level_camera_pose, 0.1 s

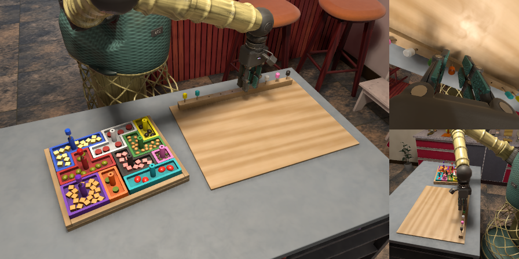R 201 676 960, -2 100 3, -85 0 -52, 32. Base. Camera 748, 1 69 73, 100 -2 0
R550669490498600503415500448032 B500500500

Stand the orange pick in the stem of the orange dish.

R550669490498600503415500448006
